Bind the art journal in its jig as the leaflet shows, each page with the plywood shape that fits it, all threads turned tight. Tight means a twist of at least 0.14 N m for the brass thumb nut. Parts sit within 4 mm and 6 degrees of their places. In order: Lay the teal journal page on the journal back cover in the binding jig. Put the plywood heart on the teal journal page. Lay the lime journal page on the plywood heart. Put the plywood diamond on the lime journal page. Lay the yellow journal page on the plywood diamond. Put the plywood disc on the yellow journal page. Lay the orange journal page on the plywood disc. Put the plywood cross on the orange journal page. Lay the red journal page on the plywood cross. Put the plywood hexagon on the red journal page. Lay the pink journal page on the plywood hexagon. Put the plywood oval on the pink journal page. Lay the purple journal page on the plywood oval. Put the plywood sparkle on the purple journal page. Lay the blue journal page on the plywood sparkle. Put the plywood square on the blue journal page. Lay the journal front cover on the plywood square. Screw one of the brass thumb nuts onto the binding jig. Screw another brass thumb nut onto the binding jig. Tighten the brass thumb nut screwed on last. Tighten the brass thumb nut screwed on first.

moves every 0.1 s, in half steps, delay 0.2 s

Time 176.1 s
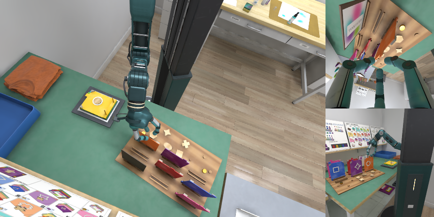C563 R508671303540588475553500585027t500478652i519511652m481511653e494653390

hold
R498514499
R498530499
R498542499
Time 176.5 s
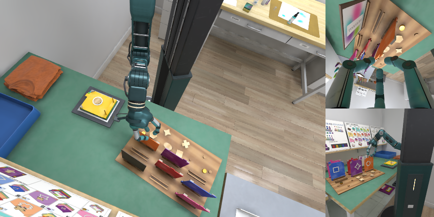C563 R508672303540588475553500585027t500478652i519511652m481511653e494653390

R498544501t500502500i499499500m503499500
R498540499t500505500i497498500m504497500
R499532498m505497500
R499518498t500505500i497498500m505497500
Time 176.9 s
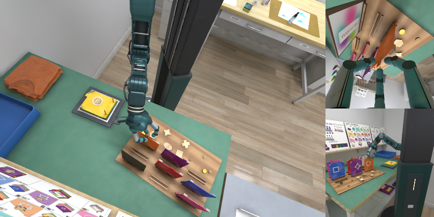C563 R508680303540588476553500585023t500480652i518510652m483510653e494653394

Rt500504500i497498500m505497500
R500500500t500504500i497498500m505497499
Rt500505500i496498500m505497499
Rt500505500i496498500m504497500
